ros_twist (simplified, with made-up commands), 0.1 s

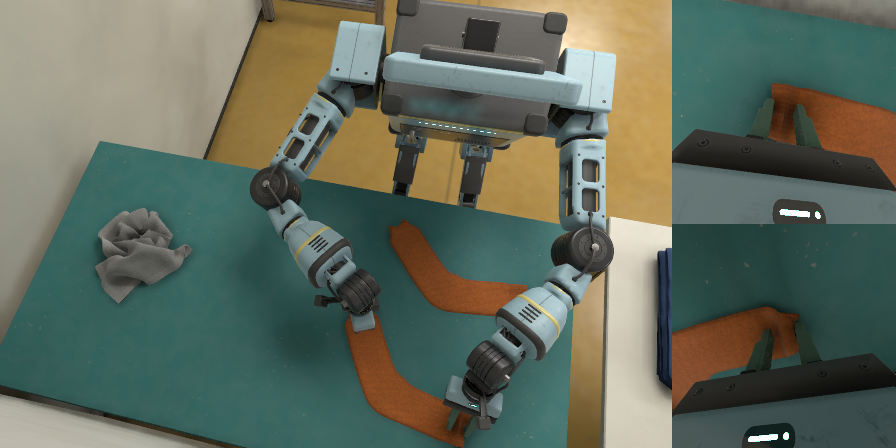R 566 -148 834, 0 0 -100, -91 -41 0, 31. L 766 113 837, 53 -10 -84, -16 -99 1, 29. Base. Camera 901 -79 2106, -40 -12 -91, -21 98 -4

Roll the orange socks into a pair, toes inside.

right_twist: {linear: {x: 0.023, y: 0.007, z: 0.002}, angular: {x: 0.04, y: -0.05, z: -0.01}}
right_gripper: {position: 0.021}
left_twist: {linear: {x: -0.005, y: -0.017, z: 0.001}, angular: {x: -0.04, y: 0.01, z: 0.00}}
left_gripper: {position: 0.019}
cmd_vel: {linear: {x: 0.000, y: 0.000}, angular: {z: 0.00}}
